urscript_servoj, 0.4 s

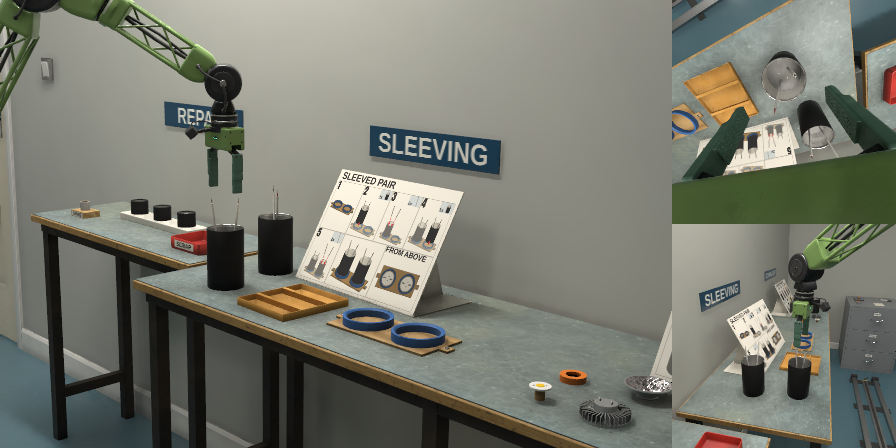R joints 0 24 100 0 56 -31, 789 -3 250, 0 0 -100, -51 86 0, 104. Torso joints 514. Base. Camera 835 -2252 627, 10 97 -21, 100 -10 1
servoj([0.0046, 0.4135, 1.7429, -0.0002, 0.9828, -0.5343])
rq_move(0)
set_torso([0.514])
set_base([0.000, 0.000, 0.0000])

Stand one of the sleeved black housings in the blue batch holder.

servoj([0.0047, 0.4288, 1.7704, 0.0006, 0.9391, -0.5352])
set_base([0.000, 0.000, 0.0001])
